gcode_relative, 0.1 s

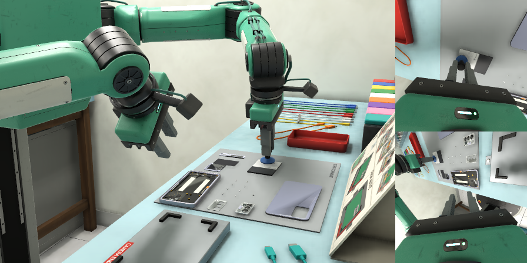R 487 -164 131, -2 71 -70, 1 -70 -71, 30. L 584 153 42, 0 23 -97, -1 -97 -23, 18. Base. Camera 807 -787 337, -38 89 -26, 92 39 0

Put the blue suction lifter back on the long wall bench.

T1 G91 G1 X-0.2 Y0.4 Z0.2
T2 G91 G1 X0.2 Y1.3 Z4.2 A-2.4 B0.1 C-0.2 S0.0
